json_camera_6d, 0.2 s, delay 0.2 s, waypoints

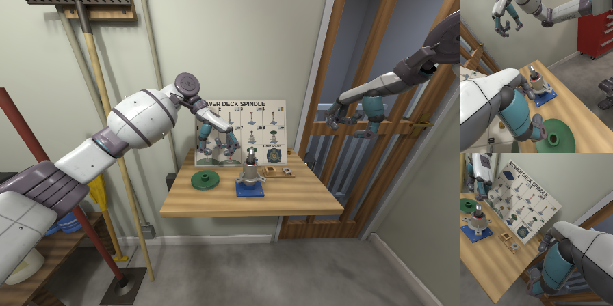R 344 -57 457, 0 89 46, -36 -43 83, 29, tips 24 23 133, 24 92 135, 9 54 93. L -43 8 553, -3 96 27, -99 -6 9, 24, tips 25 -27 133, 25 -89 135, 9 -54 93. Camera 380, 0 -88 -47
{"right": {"position": [0.344, -0.057, 0.457], "rotation": [-0.934, 0.164, -0.318, -0.358, -0.432, 0.828], "gripper": 0.029, "thumb": [0.024, 0.023, 0.133], "index": [0.024, 0.092, 0.135], "middle": [0.009, 0.054, 0.093]}, "left": {"position": [-0.043, 0.008, 0.553], "rotation": [-0.106, 0.263, -0.959, -0.994, -0.055, 0.094], "gripper": 0.024, "thumb": [0.025, -0.027, 0.133], "index": [0.025, -0.089, 0.135], "middle": [0.009, -0.054, 0.093]}}

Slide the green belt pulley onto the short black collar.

{"right": {"position": [0.345, -0.057, 0.458], "rotation": [-0.932, 0.164, -0.324, -0.363, -0.428, 0.827], "gripper": 0.030, "thumb": [0.024, 0.023, 0.133], "index": [0.024, 0.093, 0.135], "middle": [0.009, 0.054, 0.093]}, "left": {"position": [-0.095, 0.069, 0.584], "rotation": [-0.061, 0.280, -0.958, -0.998, -0.033, 0.054], "gripper": 0.024, "thumb": [0.025, -0.027, 0.133], "index": [0.025, -0.090, 0.135], "middle": [0.009, -0.054, 0.093]}}
